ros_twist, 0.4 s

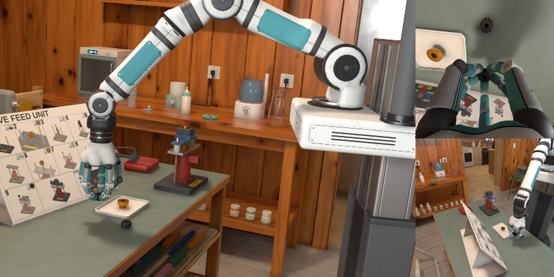R 672 71 82, 0 0 -100, 89 45 0, 23, tips 0 -19 146, 18 -5 145, 11 15 145, -12 16 145, -19 -6 145. Camera 313 1421 565, 6 -97 -22, -99 -7 8

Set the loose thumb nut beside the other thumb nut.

twist: {linear: {x: 0.044, y: 0.086, z: -0.088}, angular: {x: 0.01, y: 0.01, z: -0.49}}
gripper: {position: 0.008}
thumb: {thumb_x: 0.000, thumb_y: 0.000, thumb_z: 0.000}
index: {index_x: 0.000, index_y: 0.000, index_z: 0.000}
middle: {middle_x: 0.000, middle_y: 0.000, middle_z: 0.000}
ring: {ring_x: 0.000, ring_y: 0.000, ring_z: 0.000}
little: {little_x: 0.000, little_y: 0.000, little_z: 0.000}
